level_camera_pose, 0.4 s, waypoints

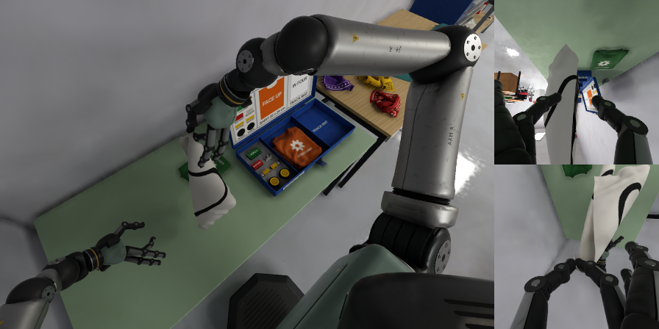R -116 414 342, -61 79 2, 51 41 -75, 0, tips 0 -9 145, 23 78 145, 0 3 148, -23 77 145. L -319 763 192, 53 61 59, -69 -9 72, 45, tips 0 32 145, 23 -102 129, 0 -31 147, -23 -103 129. Base. Camera 1053, 2 85 52, 100 -3 0
R471603336439579502551541425000t500500500i500500500m500500500r500500500 L420691298553561559431491572045t500500500i500500500m500500500r500500500 B500500500

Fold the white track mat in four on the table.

Rt500516492m500473484 L420691298553561558431491572045i500500501m500501500
